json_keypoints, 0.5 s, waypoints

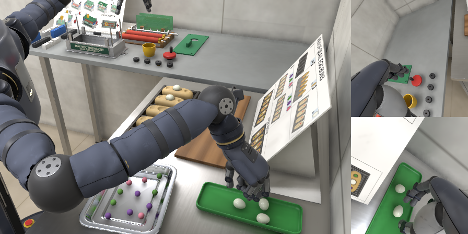R 577 -495 66, -13 13 -98, 71 -68 -18, 33, tips 15 23 124, 24 70 125, 7 71 125, -10 40 66, -22 39 59. L 501 279 254, 0 0 -100, -100 0 0, 96, tips 15 12 123, 21 -106 124, 4 -106 125, -13 -107 122, -28 -104 102. Camera 291 -941 605, 24 79 -56, 96 -30 -1
{"right": {"points": [592.6, -510.7, 183.8, 558.1, -477.4, 70.7, 595.6, -513.0, 61.0], "thumb": [14.8, 23.1, 124.3], "index": [24.3, 70.0, 125.4], "middle": [6.8, 71.3, 125.2], "ring": [-9.6, 40.3, 66.3], "little": [-21.6, 39.3, 59.5]}, "left": {"points": [501.1, 279.4, 374.3, 442.8, 279.3, 254.4, 558.8, 279.5, 254.1], "thumb": [15.1, 12.0, 123.1], "index": [21.1, -105.7, 124.2], "middle": [4.0, -106.2, 125.3], "ring": [-12.5, -106.9, 121.5], "little": [-28.1, -104.4, 102.2]}}

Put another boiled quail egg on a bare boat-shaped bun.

{"right": {"points": [591.5, -510.5, 139.8, 558.4, -477.1, 26.2, 595.6, -513.9, 17.0], "thumb": [14.9, 22.8, 124.8], "middle": [6.8, 71.1, 125.1], "ring": [-9.6, 40.4, 66.4], "little": [-20.6, 39.5, 59.7]}, "left": {"points": [500.9, 280.1, 374.3, 442.6, 280.0, 254.4, 558.6, 280.3, 254.2]}}
